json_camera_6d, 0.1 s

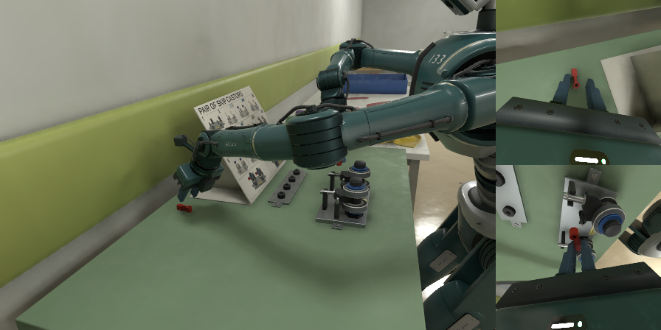R 237 -17 959, 8 99 -6, 99 -8 10, 11. L -157 77 959, -40 60 70, 74 -24 63, 30. Base. Camera 1290, -4 -94 -34
{"right": {"position": [0.237, -0.017, 0.959], "rotation": [-0.093, 0.068, 0.993, 0.992, -0.075, 0.098], "gripper": 0.011}, "left": {"position": [-0.157, 0.077, 0.959], "rotation": [-0.544, -0.765, 0.344, 0.740, -0.244, 0.627], "gripper": 0.030}, "base": [0.000, 0.000, 0.000]}

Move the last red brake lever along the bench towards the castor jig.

{"right": {"position": [0.236, -0.007, 0.951], "rotation": [0.068, 0.061, 0.996, 0.998, -0.018, -0.067], "gripper": 0.000}, "left": {"position": [-0.157, 0.077, 0.959], "rotation": [-0.544, -0.765, 0.344, 0.740, -0.244, 0.627], "gripper": 0.030}, "base": [0.000, 0.000, 0.000]}
